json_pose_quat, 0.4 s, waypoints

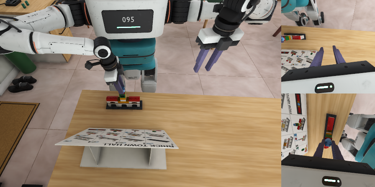R 288 -56 174, 1 16 -99, -100 6 0, 30. L 320 300 339, 0 0 -100, -10 99 0, 41. Base. Camera 706 16 741, -56 4 -83, 6 100 1
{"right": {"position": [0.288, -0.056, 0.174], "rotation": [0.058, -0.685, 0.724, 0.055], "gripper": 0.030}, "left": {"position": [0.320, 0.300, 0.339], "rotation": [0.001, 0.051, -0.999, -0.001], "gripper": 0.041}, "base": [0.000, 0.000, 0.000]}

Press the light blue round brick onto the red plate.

{"right": {"position": [0.289, -0.058, 0.177], "gripper": 0.041}, "left": {"rotation": [0.001, 0.052, -0.999, -0.001]}}
